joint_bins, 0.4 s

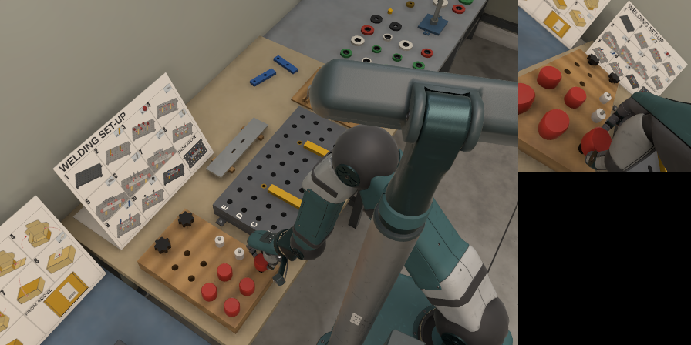R joints -76 42 132 -31 0, 150 433 912, 0 0 -100, 24 97 0, 20, tips 15 22 124, 14 70 125, 6 43 69. Torso joints 759. Base. Camera -366 183 2050, 53 27 -80, 45 -89 0

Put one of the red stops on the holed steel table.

162 121 113 150 128 14 128 128 128 128 128 128 129 128 124 128 128 128 128
